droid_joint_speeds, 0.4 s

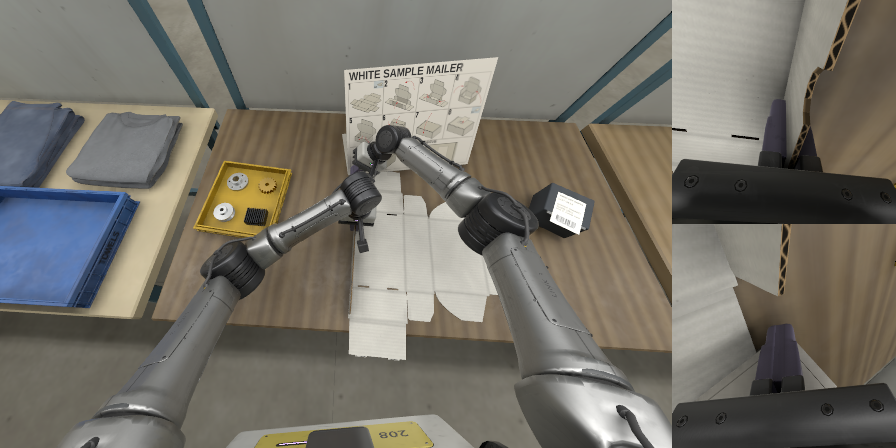R joints 66 20 -74 52 97 -64 30, 678 -99 35, 7 55 -84, 12 83 55, 0. L joints 52 1 -65 83 47 -104 58, 487 -79 39, 1 0 -100, 17 99 0, 3. Torso joints 338. Base. Head -4 66. Camera 220 -4 644, 41 -3 -91, -7 -100 0

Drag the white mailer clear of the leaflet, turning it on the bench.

[0.00, 0.00, 0.00, 0.00, 0.00, 0.00, 0.00, 1.00, -0.01, 0.01, 0.00, 0.02, 0.00, -0.01, 0.01, 1.00, 0.000, 0.000, 0.000, 0.000, 0.00, 0.00]
